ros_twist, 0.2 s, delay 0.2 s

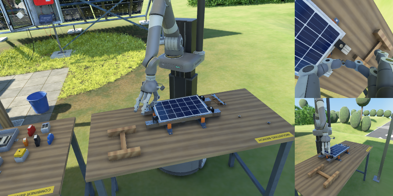R 553 104 150, 25 6 -97, 96 -12 24, 8, tips 0 -18 158, 30 98 175, 0 13 159, -30 98 176. Base. Camera 1420 777 869, -67 -53 -51, -58 81 -9

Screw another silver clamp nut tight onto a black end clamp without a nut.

twist: {linear: {x: -0.153, y: -0.110, z: -0.083}, angular: {x: -0.12, y: 0.34, z: 0.92}}
gripper: {position: 0.000}
thumb: {thumb_x: 0.000, thumb_y: 0.000, thumb_z: 0.000}
index: {index_x: 0.000, index_y: 0.000, index_z: 0.000}
middle: {middle_x: 0.000, middle_y: 0.000, middle_z: 0.000}
ring: {ring_x: 0.000, ring_y: 0.000, ring_z: 0.000}
cmd_vel: {linear: {x: 0.000, y: 0.000}, angular: {z: 0.00}}
